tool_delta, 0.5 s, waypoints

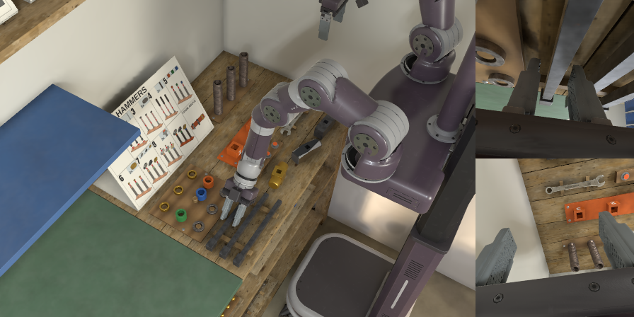R 295 1060 1354, 0 100 0, -53 0 -85, 94. L -11 1427 889, -31 82 -48, 84 0 -54, 34. Base. Camera 1452, 1 79 62, 100 -1 0

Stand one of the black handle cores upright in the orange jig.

R500500500500500500500 L499501499500501500466 B500500500
